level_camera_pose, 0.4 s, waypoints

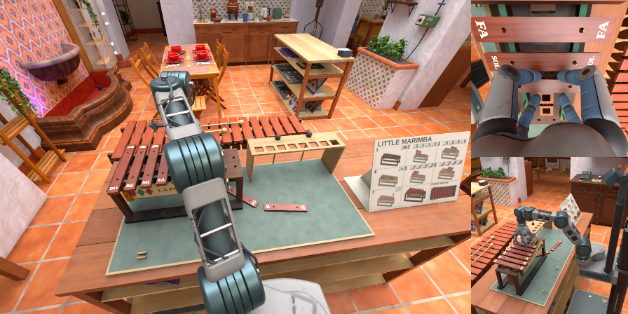R -161 478 526, 0 100 0, 60 0 80, 54, tips 0 -34 156, 33 0 157, 0 39 157, -38 0 157. Base. Head -8 43. Camera 723, 0 68 73, 100 0 0
R460619382500600500560500580054t500500500i500500500m500500500r500500500 B500500500 E500500

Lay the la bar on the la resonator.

R460619382500600500560500580056t500497500i501500500m500499500r502500500
